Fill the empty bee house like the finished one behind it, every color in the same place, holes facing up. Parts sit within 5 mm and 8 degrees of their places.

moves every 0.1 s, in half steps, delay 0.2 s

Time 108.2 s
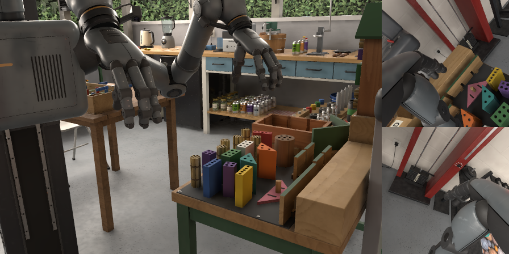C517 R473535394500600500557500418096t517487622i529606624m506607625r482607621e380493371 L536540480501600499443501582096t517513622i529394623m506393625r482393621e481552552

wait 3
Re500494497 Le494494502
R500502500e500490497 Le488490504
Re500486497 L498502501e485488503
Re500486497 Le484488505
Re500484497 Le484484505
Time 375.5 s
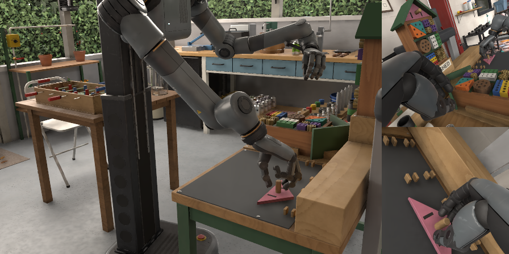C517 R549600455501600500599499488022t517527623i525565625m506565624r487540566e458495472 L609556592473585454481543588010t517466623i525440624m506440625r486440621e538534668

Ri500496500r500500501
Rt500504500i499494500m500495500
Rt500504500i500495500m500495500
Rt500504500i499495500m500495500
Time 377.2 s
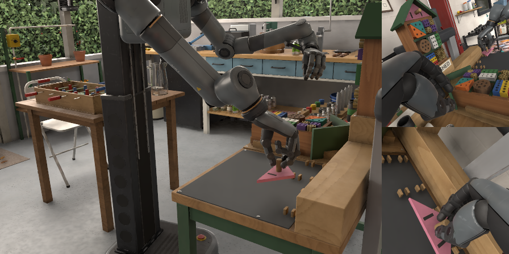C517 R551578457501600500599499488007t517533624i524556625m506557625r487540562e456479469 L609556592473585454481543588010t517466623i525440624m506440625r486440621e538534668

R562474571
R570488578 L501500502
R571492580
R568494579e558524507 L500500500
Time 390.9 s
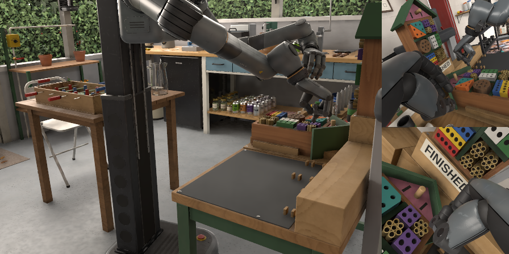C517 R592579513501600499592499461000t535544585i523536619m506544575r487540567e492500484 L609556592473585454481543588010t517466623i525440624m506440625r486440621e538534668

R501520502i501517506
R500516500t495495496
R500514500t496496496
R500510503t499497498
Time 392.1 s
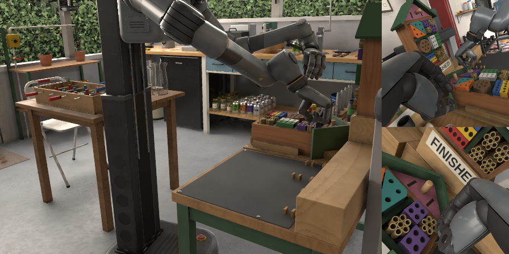C517 R592584513501600499592499461000t527541582i523546623m506544575r487540567e493503486 L609556592473585454481543588010t517466623i525440624m506440625r486440621e538534668

Rt500501498
R499500498
R499500496
R500496493t500501498
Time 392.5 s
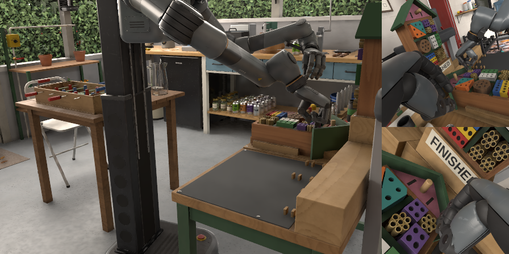C517 R592584513501600499592499461000t527541581i523546623m506544575r487540567e492503486 L609556592473585454481543588010t517466623i525440624m506440625r486440621e538534668

R499488496
R500476500
R500464500
R500466500t500501498
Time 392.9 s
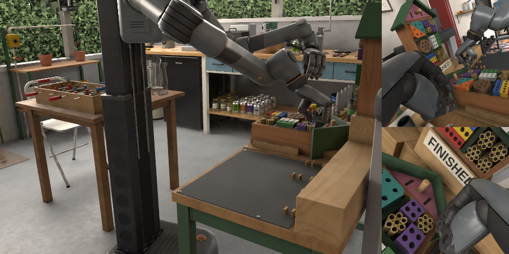C517 R592580512501600500592499461000t527542581i523546623m506544575r487540567e492502485 L609556592473585454481543588010t517466623i525440624m506440625r486440621e538534668

R500482500
hold
hold
Rt500501500i500502500m500499500r500499500
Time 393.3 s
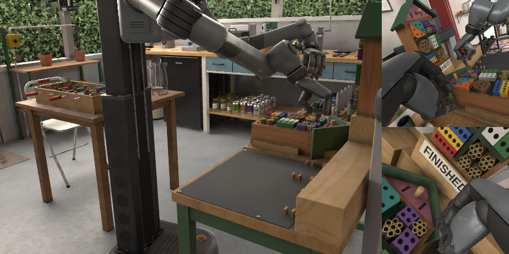C517 R592577512501600499592499461000t527542581i523546623m506544575r487540567e491500483 L609556592473585454481543588010t517466623i525440624m506440625r486440621e538534668

Rm500500501
hold
Rt500502501m500500501r500499500
Rm500500501
Rt499502501i500501501m500500501r500499500
Rt499502501m500500501r500499500
Rt499502501i500501500m500500501
Rt499502501m500500501r500499500
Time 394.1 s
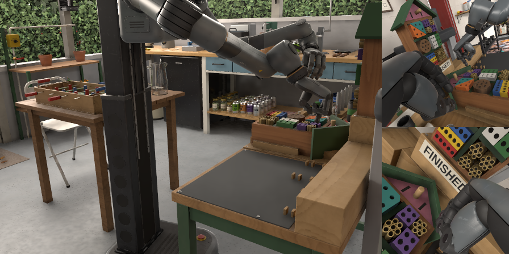C517 R592577513501600499592499461000t526543583i523547624m506544577r487538567e491500483 L609556592473585454481543588010t517466623i525440624m506440625r486440621e538534668

Rt499502501m500500502
Rt499502501i500501500r500499500
Rt499502501
Ri500501500m500501501
Rt499500508i501509503m500501505
Rt497488527i502528505m500505520
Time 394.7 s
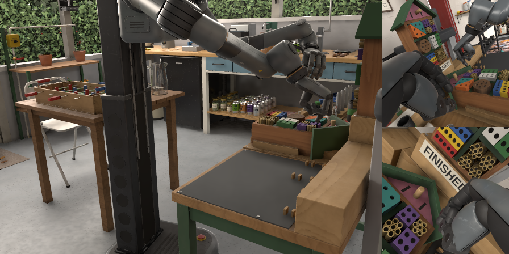C517 R592577513501600499592499461000t525547585i524549624m506544580r487537567e491500483 L609556592473585454481543588010t517466623i525440624m506440625r486440621e538534668

Rt494462538i504542503m500526538r500502500
Rt494450528i504540498m500549538r500503500
Rt496454510m500555522r500503500
Rt498475499i502517496m500535506
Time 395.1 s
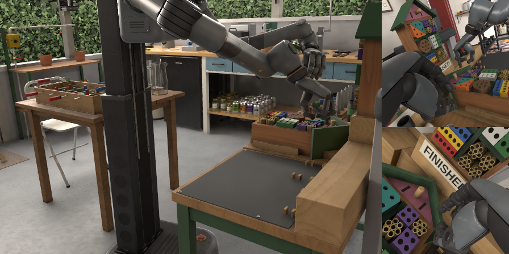C517 R592577513501600499592499461065t518505625i528592627m506580624r487539567e491500483 L609556592473585454481543588010t517466623i525440624m506440625r486440621e538534668

Rt499489497m500517499
hold
hold
Rt500508501i500496500m500495500
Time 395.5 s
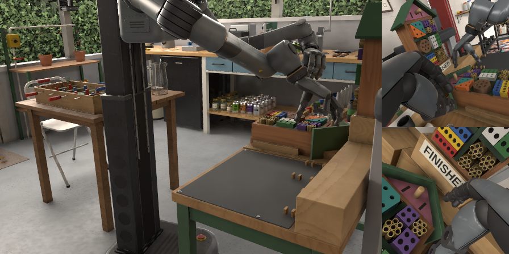C517 R592577513501600499592499461096t517488622i529604624m506606624r487540567e491500483 L609556592473585454481543588010t517466623i525440624m506440625r486440621e538534668

Rt500511501
Rt500510501i500497500m500495500
R500500503t500507501i500500499m500495500
R500500503500498500500t500507500i500502498m500495500
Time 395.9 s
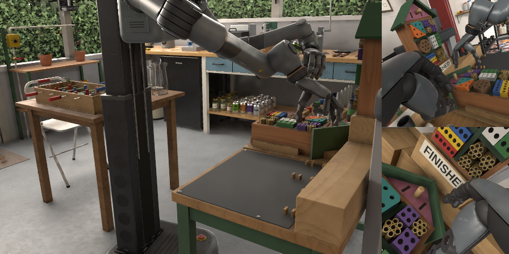C517 R592577513501600499592499461083t517499623i528596627m506601624r487540567e491500483 L609556592473585454481543588010t517466623i525440624m506440625r486440621e538534668

R498500504t500506500i500503498m500495500
R498498504500498500500t500505500i500504498m500495500
Rt500505500i500504498m500495500
R500500503500498497500t500505500i501506498m500495500
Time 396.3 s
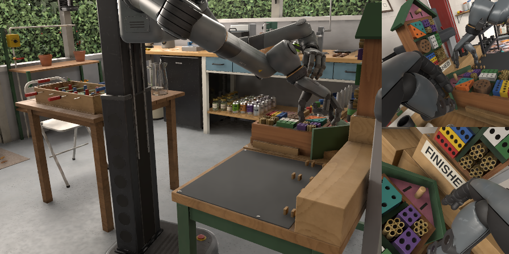C517 R591577513501600499593499463072t517506624i528594627m506594624r487540567e491500483 L609556592473585454481543588010t517466623i525440624m506440625r486440621e538534668

R499500506t500504500i501508498m500495500
R498500507499498498500t500504500i501508498m500495500e502494499
R499500506499496498500t500504500m500495500
R499500506m500495500
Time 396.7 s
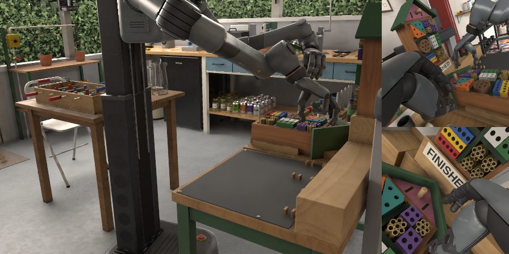C517 R591577514503600499593497464067t517511624i529601625m506588624r487540567e491499483 L609556592473585454481543588010t517466623i525440624m506440625r486440621e538534668

R498500507500496500500t500503500m500495500
R499500508t500503500m500495500
R498502507499498498500m500495500
R498502507499496498500t500502500m500495500
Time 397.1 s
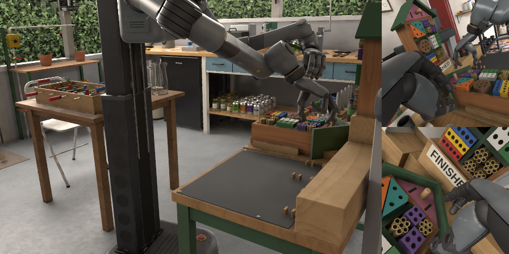C517 R591577516503600499594497466062t517514624i529602625m506582625r487540567e491499483 L609556592473585454481543588010t517466623i525440624m506440625r486440621e538534668

R498502507t499502500m500495500
R499500506499496498500m500495500
R499500508t500502500m500495500
R498502507500498500500t500502500m500495500
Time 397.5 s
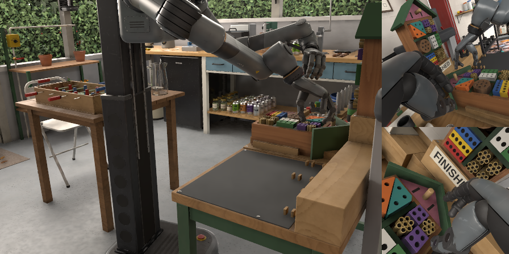C517 R591577517504600498595495469056t517516624i529602625m506576625r487540567e491500483 L609556592473585454481543588010t517466623i525440624m506440625r486440621e538534668

R498502507500496500500t500502500m500495500
R499502506500496497500t500502500m500495500
R499502506t500502500m500495500
R499502506499498498500t500502500m500495500
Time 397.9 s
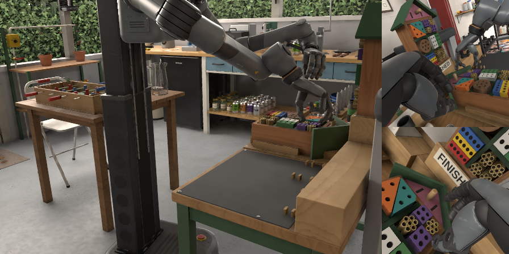C517 R591578519505600498596494471050t517519624i529602625m506569625r487540567e490500483 L609556592473585454481543588010t517466623i525440624m506440625r486440621e538534668

R499502506t500502500m500495500
R498502504500498500500t500502500m500495500
R500502503500498500500t500502500m500495500
R500502503499498498500t500502500m500495500
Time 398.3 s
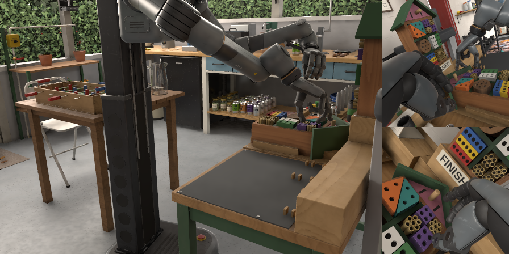C517 R590578520506600498596494472046t517521624i529602625m506563625r487540567e490501483 L609556592473585454481543588010t517466623i525440624m506440625r486440621e538534668

R500502503t500503500m500495500
R500500503
R500500503500498500500t500503500
Rt500503500
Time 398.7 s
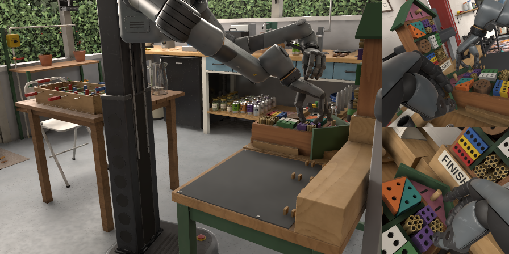C517 R590579520507600498596493473040t517523624i529602625m506557625r487540567e490501484 L609556592473585454481543588010t517466623i525440624m506440625r486440621e538534668

Rt500503500
Rt500503500
Rt500503500
Rt500503500
hold
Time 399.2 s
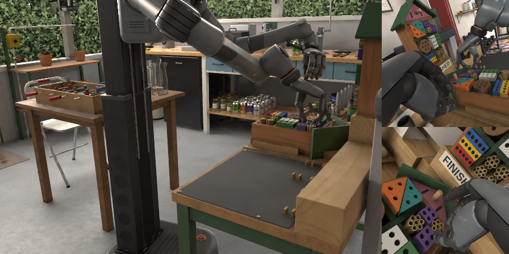C517 R590579521507600498596493474035t517528624i529602625m506557625r487540567e490501484 L609556592473585454481543588010t517466623i525440624m506440625r486440621e538534668

Rt500502500
Rt500503500
hold
Rt500503500
Rt500503500
Rt500503500
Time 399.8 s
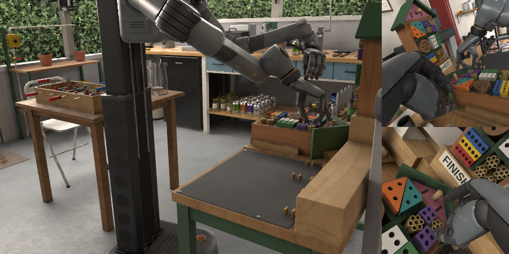C517 R590579521507600498596493474031t517532624i529602625m506557625r487540567e490501484 L609556592473585454481543588010t517466623i525440624m506440625r486440621e538534668

Rt500503500
Rt500499500m500499500
Rt500502499i500498501m500498499r500500498
Rt500502500i500497500m500501500r500501500
Ri500496500m500501500r500500501
Ri500497499r500500501
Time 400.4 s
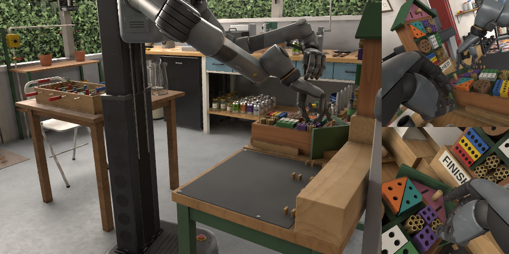C517 R590579521507600498596493474025t517536623i528600625m506556624r487540566e490501484 L609556592473585454481543588010t517466623i525440624m506440625r486440621e538534668

Ri500497499
Ri500496500
Ri499494500
Ri499494500
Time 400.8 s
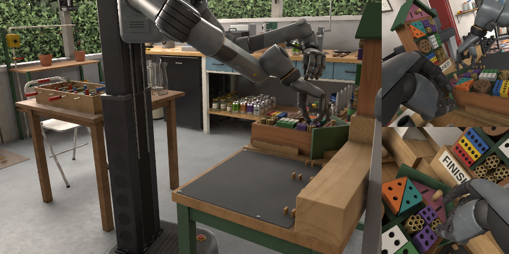C517 R590579521507600498596493474022t517537624i528595625m506557624r487540567e490501484 L609556592473585454481543588010t517466623i525440624m506440625r486440621e538534668

Ri500495500
Ri499495500
Ri499495500
Ri500495500
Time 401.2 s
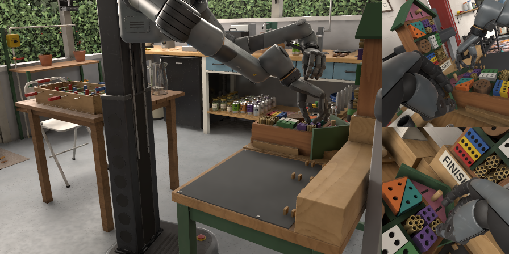C517 R590579521507600498596493474019t517537624i527589625m506557624r487540567e490501484 L609556592473585454481543588010t517466623i525440624m506440625r486440621e538534668

Ri500495500
Ri500495500
Ri500495500
Ri500495500
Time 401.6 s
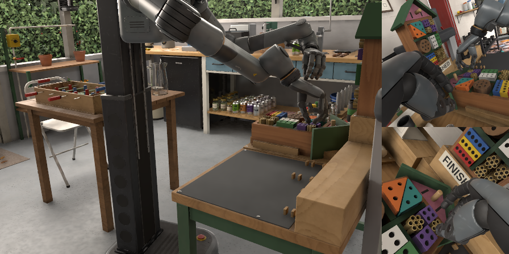C517 R590579521507600498596493474015t517537624i527581625m506557624r487540567e490501484 L609556592473585454481543588010t517466623i525440624m506440625r486440621e538534668

Ri500495500
Ri500495500
Ri500495500
Ri500495500
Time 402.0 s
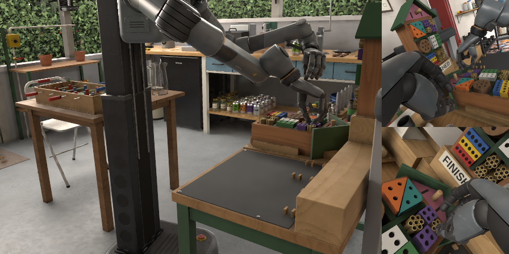C517 R590579521507600498596493474012t517537624i526575625m506557624r487540567e490501484 L609556592473585454481543588010t517466623i525440624m506440625r486440621e538534668

Ri500495500
Ri500495500
Ri500495500
Ri500495500
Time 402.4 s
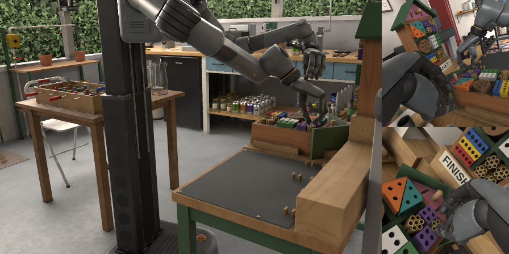C517 R590579521507600498596493474009t517537624i525569625m506557624r487540567e490501484 L609556592473585454481543588010t517466623i525440624m506440625r486440621e538534668

Ri500495500
R498504501i500495500
R498506501i500495500
R500506500i500495500
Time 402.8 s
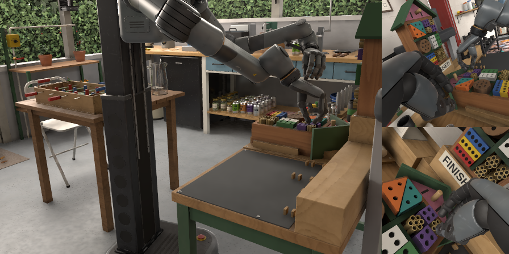C517 R590579521507600498596493474006t517537624i525563625m506557624r487540567e490502484 L609556592473585454481543588010t517466623i525440624m506440625r486440621e538534668

Rt500502499i500499499m500499499
Rt499500500i500497500m500500501
Rm500500501
hold
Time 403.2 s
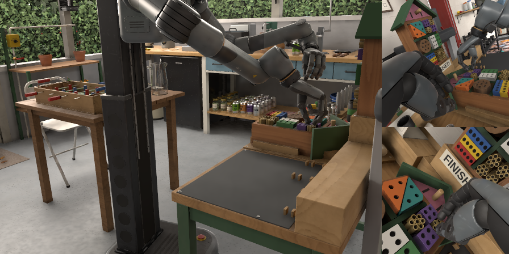C517 R590580521507600498596493474003t517538623i525559624m506556624r487540567e490502484 L609556592473585454481543588010t517466623i525440624m506440625r486440621e538534668

R498502501499500498500
R497504502496500495500
R497506502
R498506501
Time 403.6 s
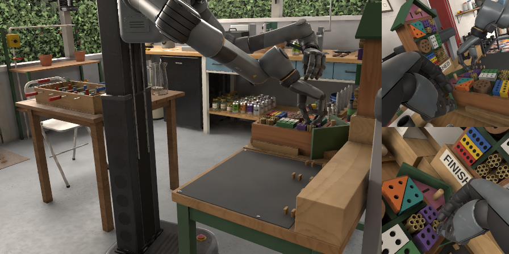C517 R590580521507600497596492474003t517537624i524556625m506556625r487540567e490503484 L609556592473585454481543588010t517466623i525440624m506440625r486440621e538534668

R498508501
R500512500t501499500
R500514500t501498501
Rt501497501
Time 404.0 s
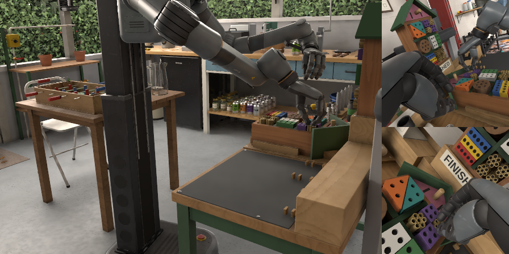C517 R590581521509600496596490474001t516539623i524556625m506556625r487540567e490504484 L609556592474585454481543588010t517466623i525440624m506440625r486440621e538533668

R498512501500506500500t501496501 L503502500
R501512502500514500500
R502512503500520500500t502495501
R500512503500524503500e512512513
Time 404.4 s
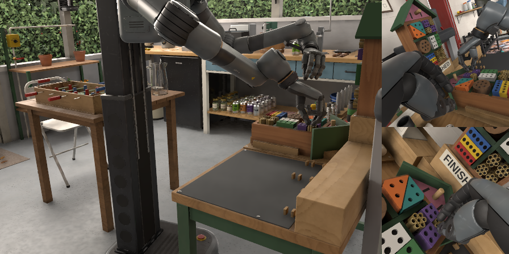C517 R590581521509599496595490470001t516539623i524556625m506556625r487540567e490505485 L609556592474585454481543588010t517466623i525440624m506440625r486440621e538533668

R500512503500526503500t502495502e516512515
R501512502500524500500t501494502e513514515 L502500499
R500514500500516500500
hold
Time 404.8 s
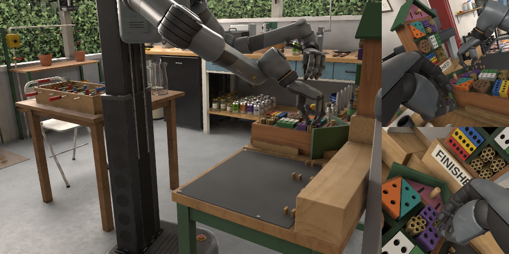C517 R590580521508599494588490453002t517538623i524556625m506556625r487540567e493507488 L609556593474585454481543588010t517466623i525440624m506440625r486440621e538534668

R497510500
R496502498t500494502
R499488498
R500470500t500495501 L500500497
